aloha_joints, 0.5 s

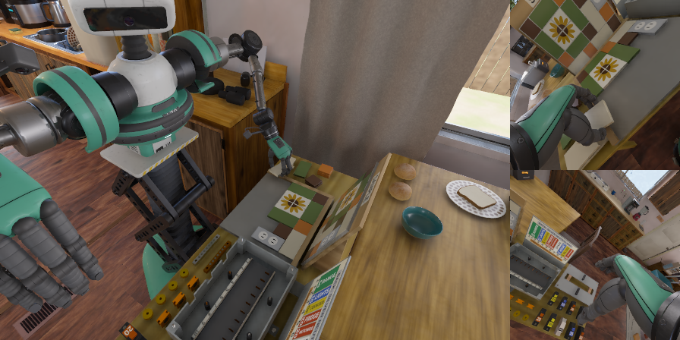R joints -5 94 48 103 93 -91 16, 408 -435 1291, 0 -1 -100, 100 0 0, 96, tips 15 -12 123, 21 106 124, 4 106 125, -13 107 122, -28 104 102. L joints 70 91 -109 133 19 -35 63, 341 281 857, 2 2 -100, -97 25 -1, 46, tips 15 -16 124, 24 -77 126, 6 -77 126, -10 -40 60, -21 -40 54. Torso joints 322. Base. Camera 680 -458 1556, -39 64 -66, 85 53 2
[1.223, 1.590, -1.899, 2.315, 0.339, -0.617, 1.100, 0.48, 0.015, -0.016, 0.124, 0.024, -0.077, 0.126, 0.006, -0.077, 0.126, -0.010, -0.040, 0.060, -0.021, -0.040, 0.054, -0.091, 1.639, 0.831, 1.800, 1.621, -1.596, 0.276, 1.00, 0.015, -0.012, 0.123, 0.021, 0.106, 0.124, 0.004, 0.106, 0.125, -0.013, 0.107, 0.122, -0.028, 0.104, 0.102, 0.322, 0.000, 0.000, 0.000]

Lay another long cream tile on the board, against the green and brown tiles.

[1.451, 1.278, -2.056, 2.181, 0.851, -0.405, 0.324, 0.33, 0.016, -0.037, 0.120, 0.023, -0.066, 0.124, 0.006, -0.067, 0.123, -0.010, -0.041, 0.057, -0.021, -0.041, 0.052, -0.091, 1.638, 0.830, 1.799, 1.621, -1.595, 0.275, 1.00, 0.015, -0.012, 0.123, 0.021, 0.106, 0.124, 0.004, 0.106, 0.125, -0.013, 0.107, 0.122, -0.028, 0.104, 0.102, 0.322, 0.000, 0.000, 0.000]
